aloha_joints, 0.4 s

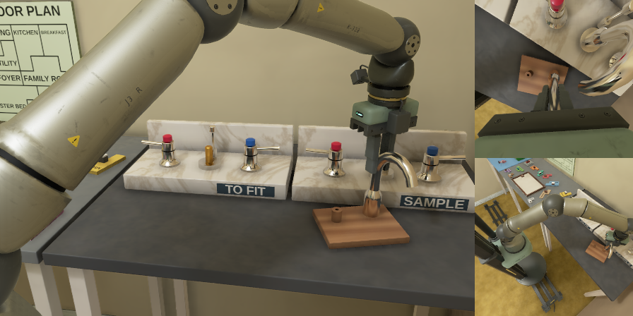R joints 36 49 -12 61 12 71 -85, 541 -433 121, 3 3 -100, 60 -80 0, 19. Torso joints 475. Base. Camera -247 -346 460, 90 20 -39, 21 -98 -3
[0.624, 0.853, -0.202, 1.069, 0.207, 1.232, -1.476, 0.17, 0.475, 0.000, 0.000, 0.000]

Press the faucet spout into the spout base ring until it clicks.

[0.609, 0.842, -0.214, 1.032, 0.185, 1.280, -1.455, 0.00, 0.475, 0.000, 0.000, 0.000]
